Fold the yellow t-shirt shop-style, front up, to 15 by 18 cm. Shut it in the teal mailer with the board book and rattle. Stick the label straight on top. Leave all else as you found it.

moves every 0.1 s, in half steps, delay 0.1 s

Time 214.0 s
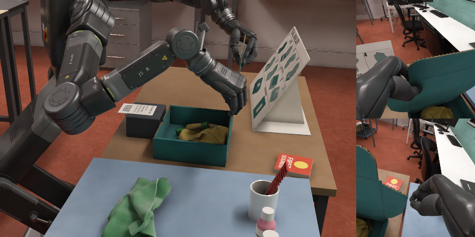C526 R539620520516593534594496465000t515546623i521555626m504550625r487551621l472553609e441614496 L553613589491580440401500515000t516463624i521449626m505448624r488448621l472451609e485576686

Lt502483494i499508497m500503499
Rt500502499m501500500 Lt503476491i499511496m500504498r500502499l501503499
Lt503475490i499512495m500505498
Li498513495
hold
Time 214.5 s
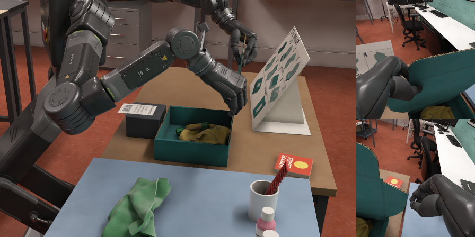C526 R539620520516593534594496465000t515544623i521555625m504550625r487551621l472553609e441614496 L553613589491580440401500515000t516461624i523449626m505449624r488449621l472452609e485576686

hold
R499498506 Ll502502499
R499498508
R499498511
R499496511
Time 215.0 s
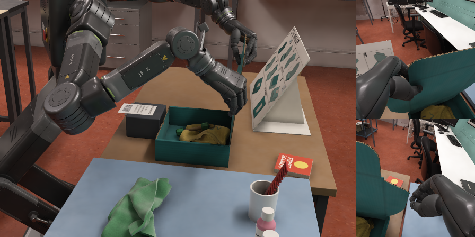C526 R539620521516593534594496465000t515544623i521555625m504550625r487551621l472553609e441614496 L553613589491580440401500515000t516462624i521449626m505449624r488449621l472452609e485576686

R493496511
R489498509502498499500
R488498510
R486496511500498497500
